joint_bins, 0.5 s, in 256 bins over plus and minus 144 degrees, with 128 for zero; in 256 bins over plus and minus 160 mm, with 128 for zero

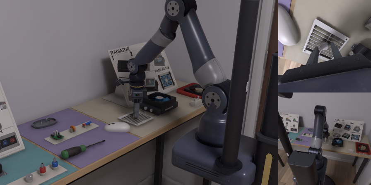R joints 4 39 98 0 43 -45, 470 -29 34, 0 0 -100, 66 -75 0, 40. Torso joints 492. Base. Camera -452 1210 692, 56 -76 -34, -80 -60 3

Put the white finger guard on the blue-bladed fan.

128 129 128 128 127 128 92 128 128 128 128
